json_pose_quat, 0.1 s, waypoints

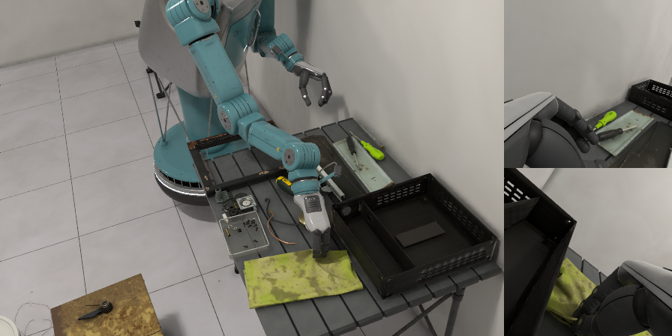R 669 -588 23, 10 -18 -98, 50 -84 21, 0, tips 15 41 125, 21 51 126, 3 47 125. L 474 -91 97, 27 -74 -61, -95 -31 -5, 20, tips 15 -29 124, 21 -64 125, 4 -64 125. Camera 947 -1327 906, -39 68 -62, 90 43 -10
{"right": {"position": [0.669, -0.588, 0.023], "rotation": [0.100, 0.958, 0.266, 0.027], "gripper": 0.000, "thumb": [0.015, 0.041, 0.125], "index": [0.021, 0.051, 0.126], "middle": [0.003, 0.047, 0.125]}, "left": {"position": [0.474, -0.091, 0.097], "rotation": [0.240, 0.720, -0.537, 0.369], "gripper": 0.020, "thumb": [0.015, -0.029, 0.124], "index": [0.021, -0.064, 0.125], "middle": [0.004, -0.064, 0.125]}}

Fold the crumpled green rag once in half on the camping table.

{"right": {"position": [0.667, -0.583, 0.022], "gripper": 0.005, "thumb": [0.015, 0.034, 0.123], "index": [0.021, 0.062, 0.126], "middle": [0.004, 0.062, 0.125]}, "left": {"position": [0.475, -0.091, 0.096], "rotation": [0.239, 0.719, -0.538, 0.369], "gripper": 0.021, "index": [0.021, -0.065, 0.125], "middle": [0.004, -0.065, 0.125]}}
